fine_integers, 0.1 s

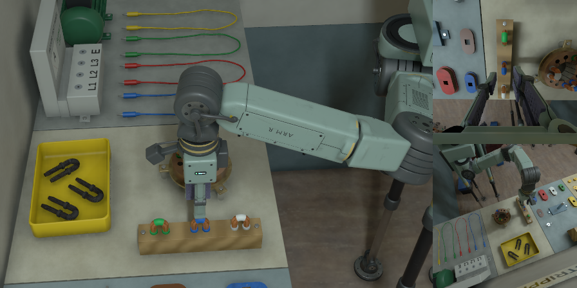R 631 363 127, 1 0 -100, 16 -99 1, 32. Base. Camera 559 1057 977, 4 -70 -71, -100 -7 1
63054,36303,12683,31268,2486,149,3225,0,0,0

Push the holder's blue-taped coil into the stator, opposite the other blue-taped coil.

62848,36389,9283,31353,2289,-28,3225,-9,-13,-1
